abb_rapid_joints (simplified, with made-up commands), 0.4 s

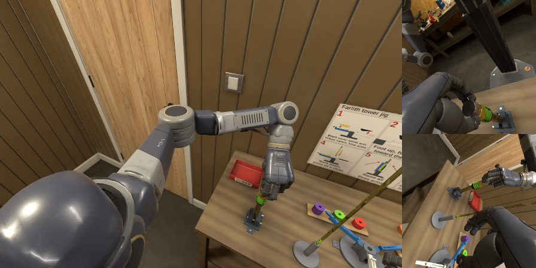R joints 48 37 -26 114 68 -115 -70, 422 -235 243, 39 -3 -92, 8 100 0, 43, tips 15 18 124, 23 76 125, 6 76 125, -10 40 66, -22 39 60. L joints 19 87 -88 57 122 -103 -108, 476 80 216, -1 0 -100, 87 49 -1, 25, tips 15 -26 124, 24 -65 126, 6 -66 125, -10 -41 65, -21 -39 59. Torso joints 677. Base. Camera 102 51 690, 62 47 -63, 60 -80 0
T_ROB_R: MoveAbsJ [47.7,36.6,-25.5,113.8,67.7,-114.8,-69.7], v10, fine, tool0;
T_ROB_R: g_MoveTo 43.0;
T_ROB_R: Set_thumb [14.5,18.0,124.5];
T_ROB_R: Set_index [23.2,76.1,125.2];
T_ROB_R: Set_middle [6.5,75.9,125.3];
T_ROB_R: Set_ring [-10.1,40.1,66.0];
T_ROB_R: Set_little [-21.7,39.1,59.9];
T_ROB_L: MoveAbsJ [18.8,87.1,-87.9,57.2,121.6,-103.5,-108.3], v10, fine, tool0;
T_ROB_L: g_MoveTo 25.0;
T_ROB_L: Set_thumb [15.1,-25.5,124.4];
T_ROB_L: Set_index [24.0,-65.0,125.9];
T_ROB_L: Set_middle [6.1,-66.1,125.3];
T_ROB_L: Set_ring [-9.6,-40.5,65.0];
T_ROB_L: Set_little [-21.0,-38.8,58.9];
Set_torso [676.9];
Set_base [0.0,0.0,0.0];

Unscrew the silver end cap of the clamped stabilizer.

T_ROB_R: MoveAbsJ [48.0,35.6,-25.8,113.9,67.1,-114.5,-70.5], v10, fine, tool0;
T_ROB_R: g_MoveTo 43.3;
T_ROB_R: Set_thumb [14.6,17.7,124.5];
T_ROB_R: Set_index [23.2,76.3,125.2];
T_ROB_R: Set_middle [6.4,76.1,125.4];
T_ROB_R: Set_little [-21.2,39.1,59.3];
T_ROB_L: MoveAbsJ [22.0,86.2,-87.7,60.5,122.0,-98.5,-101.2], v40, fine, tool0;
T_ROB_L: g_MoveTo 9.2;
T_ROB_L: Set_thumb [16.1,-43.5,119.4];
T_ROB_L: Set_index [23.1,-57.0,122.9];
T_ROB_L: Set_middle [6.1,-58.1,122.3];
T_ROB_L: Set_ring [-9.5,-40.5,60.6];
T_ROB_L: Set_little [-20.1,-39.8,54.8];
Set_torso [681.6];
